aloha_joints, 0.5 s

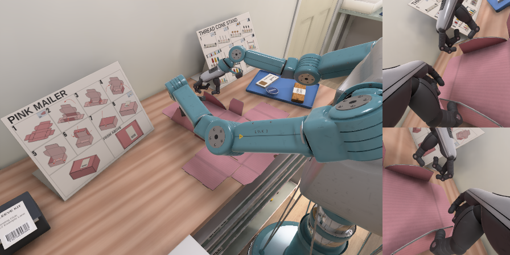R joints 57 4 -28 51 44 -59 -31, 654 -66 60, 8 7 -99, 70 71 10, 27, tips 19 19 106, 16 77 107, 6 44 74. L joints 58 8 -34 52 51 -57 -30, 654 86 60, 7 -7 -99, -70 71 -10, 26, tips 19 -19 106, 16 -77 107, 6 -44 74. Torso joints 327. Base. Camera 52 690 698, 51 -56 -65, -74 -68 0
[1.019, 0.143, -0.592, 0.907, 0.888, -1.003, -0.519, 0.27, 0.019, -0.019, 0.106, 0.016, -0.077, 0.107, 0.006, -0.044, 0.074, 0.999, 0.062, -0.493, 0.892, 0.770, -1.024, -0.533, 0.28, 0.019, 0.019, 0.106, 0.016, 0.077, 0.107, 0.006, 0.044, 0.074, 0.327, 0.000, 0.000, 0.000]

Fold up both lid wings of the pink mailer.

[1.009, 0.076, -0.597, 0.764, 0.889, -0.893, -0.590, 0.31, 0.017, -0.015, 0.106, 0.016, -0.078, 0.108, 0.006, -0.044, 0.075, 0.999, 0.000, -0.499, 0.736, 0.774, -0.903, -0.603, 0.31, 0.017, 0.015, 0.106, 0.016, 0.077, 0.107, 0.006, 0.044, 0.074, 0.327, 0.000, 0.000, 0.000]
